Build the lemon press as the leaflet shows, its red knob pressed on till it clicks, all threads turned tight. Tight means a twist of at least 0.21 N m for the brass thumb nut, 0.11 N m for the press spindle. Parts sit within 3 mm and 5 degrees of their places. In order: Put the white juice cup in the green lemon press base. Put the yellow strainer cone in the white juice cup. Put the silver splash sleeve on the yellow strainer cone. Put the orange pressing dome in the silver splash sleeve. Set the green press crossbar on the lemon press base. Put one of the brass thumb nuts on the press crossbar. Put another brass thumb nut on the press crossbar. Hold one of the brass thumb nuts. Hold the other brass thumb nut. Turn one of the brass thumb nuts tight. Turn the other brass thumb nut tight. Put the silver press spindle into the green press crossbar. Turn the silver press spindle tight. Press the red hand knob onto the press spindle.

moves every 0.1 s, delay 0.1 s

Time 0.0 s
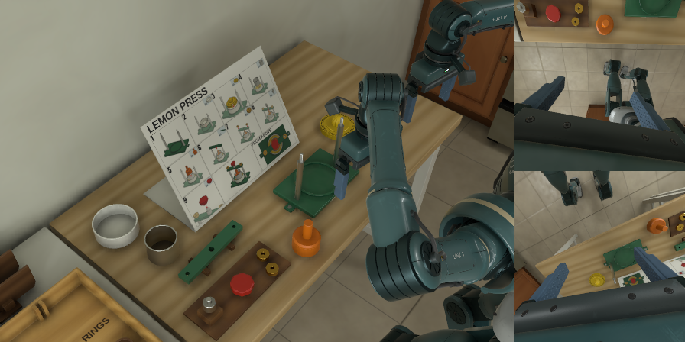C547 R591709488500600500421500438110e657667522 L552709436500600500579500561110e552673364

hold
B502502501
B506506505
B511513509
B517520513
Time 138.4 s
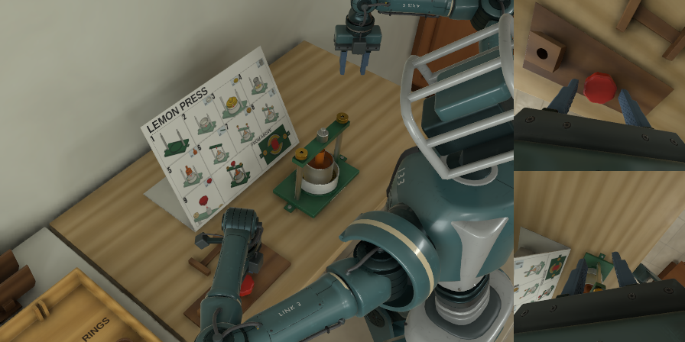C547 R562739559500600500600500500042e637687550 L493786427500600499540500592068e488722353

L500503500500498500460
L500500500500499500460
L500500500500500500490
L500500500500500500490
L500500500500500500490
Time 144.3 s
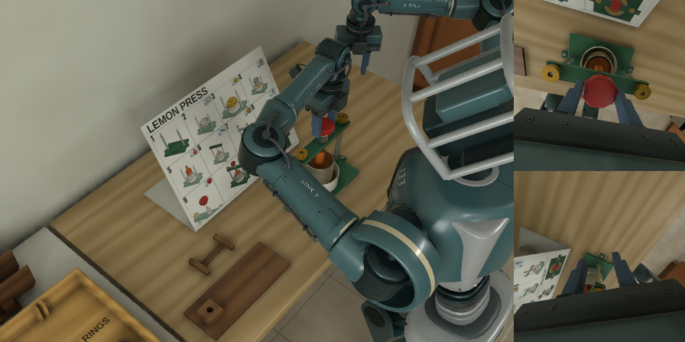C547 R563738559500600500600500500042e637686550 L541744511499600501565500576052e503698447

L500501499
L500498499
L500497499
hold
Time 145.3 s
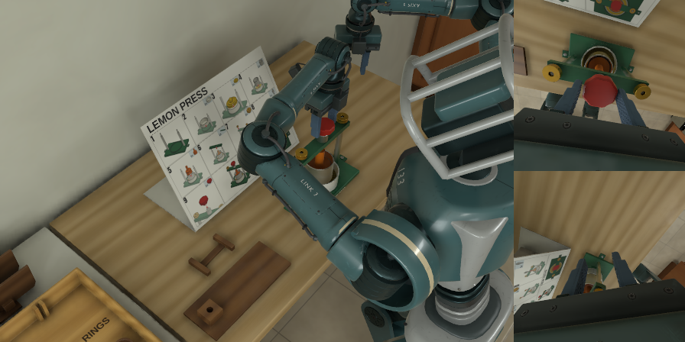C547 R562738559500600500600500500042e637686550 L541743511500600500565500576062e503698446

hold
hold
hold
L500497500
L500493501
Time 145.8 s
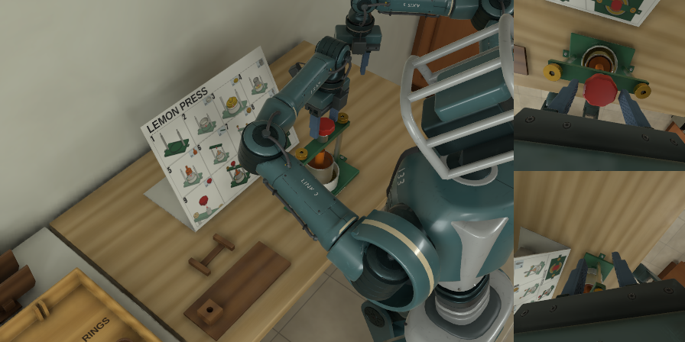C547 R562739559500600500600500500042e637686550 L541743510500600500565501576068e503698447

L500487501
L500482500
L497480495
L491482489
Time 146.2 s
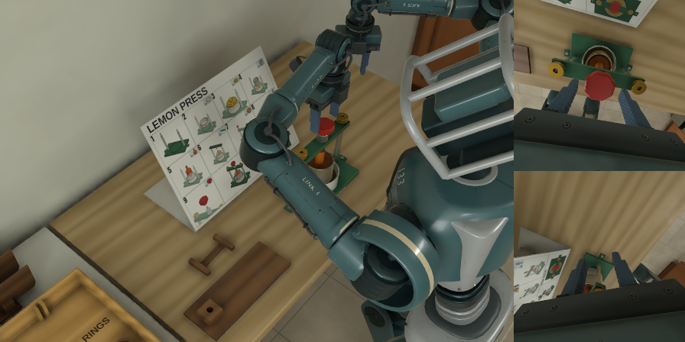C547 R562739559500600500600500500042e637686550 L541737511500600499565501576068e504695447

L483483479
L476483469
L471483464e476487462
L469483462e478483457
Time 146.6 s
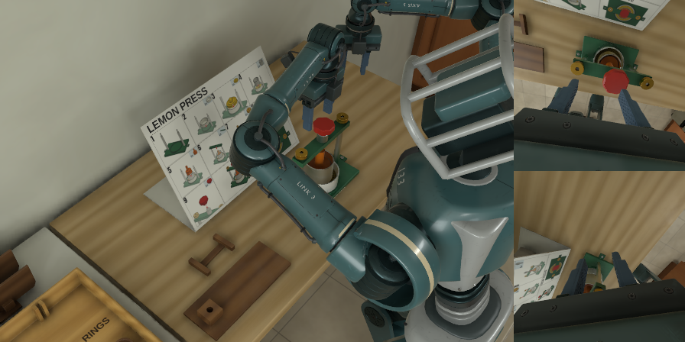C547 R562739559500600500600500500042e637686550 L535730502500600500565500576068e498692438

L468485462e480489457
L466488463e482496459
L465492466e486494457
L466496468e488496459
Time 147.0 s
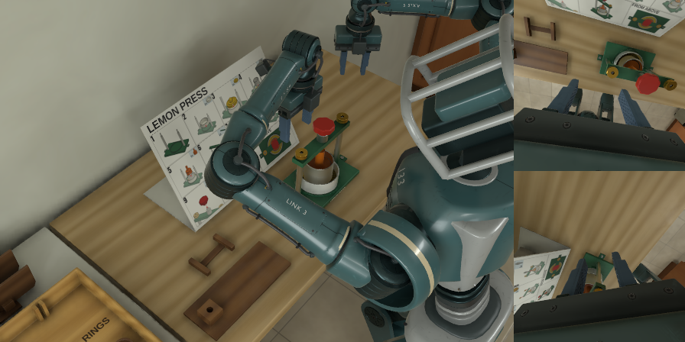C547 R562739559500600500600500500042e637686550 L521723485500600500565500576068e489687420

L473503474e489504468
L483511483e491510480
L491513492e495507490
L497507498
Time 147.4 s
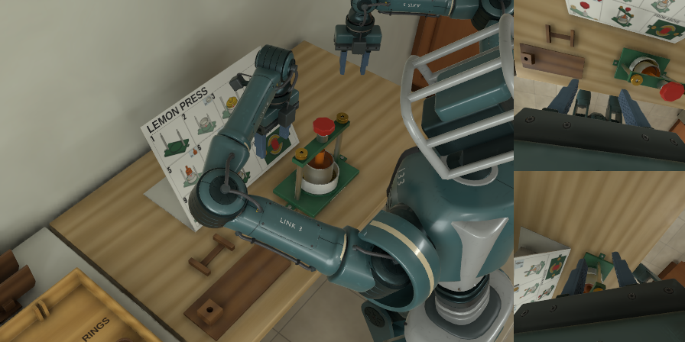C547 R562738559500600500600500500042e637686550 L509724474500600500565500576068e484688406

hold
hold
hold
hold
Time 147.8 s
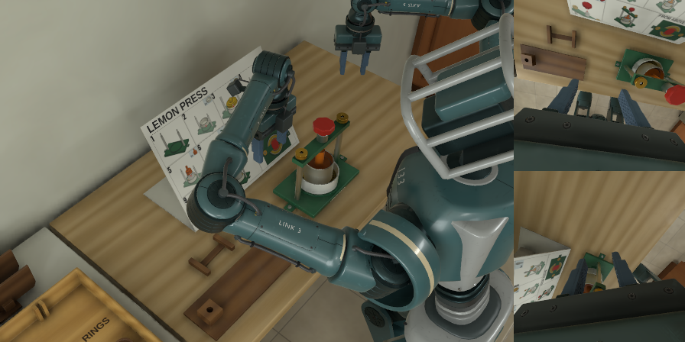C547 R562739559500600500600500500042e637686550 L508726474500600500565501576068e484689405

hold
hold
hold
hold
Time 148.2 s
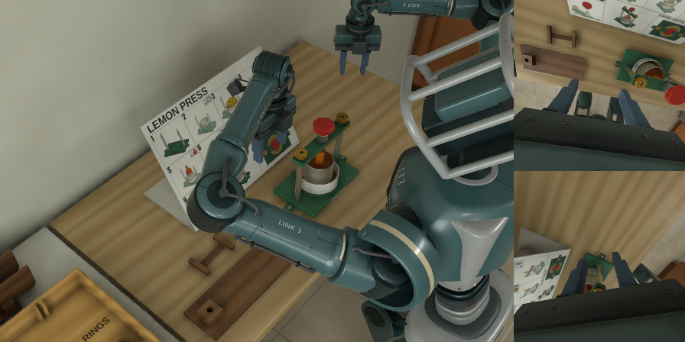C547 R562739559500600500600500500042e637686550 L508726474500600499565501576068e484689405

hold
hold
hold
hold
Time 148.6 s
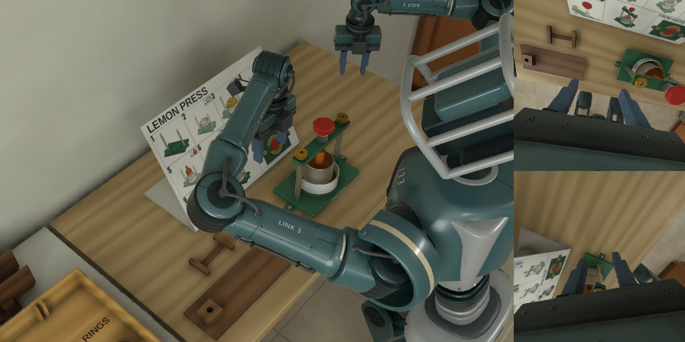C547 R562739559500600500600500500042e637686550 L508726474500600499565501576068e484689405

done
